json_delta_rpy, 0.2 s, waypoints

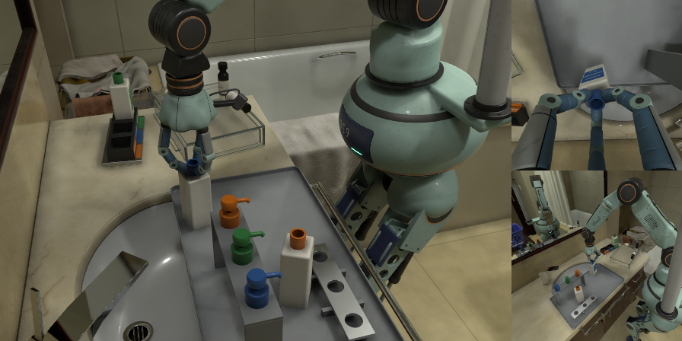R 467 122 916, 0 0 -100, 60 80 0, 18, tips 0 -17 145, 15 8 145, -15 8 145. Base. Camera 604 863 1413, -27 -78 -57, -94 33 -1

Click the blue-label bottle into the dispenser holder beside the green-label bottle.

{"arm": {"position": {"x": 0.0, "y": 0.0, "z": 0.3}, "grip": 0.02, "thumb": {"thumb_x": 0.0, "thumb_y": 9.8, "thumb_z": -4.8}, "index": {"index_x": -13.7, "index_y": -8.3, "index_z": -7.9}, "middle": {"middle_x": 13.7, "middle_y": -7.8, "middle_z": -6.7}}, "base": {"forward": 0.1, "left": 0.0, "turn_left": 0.0}}
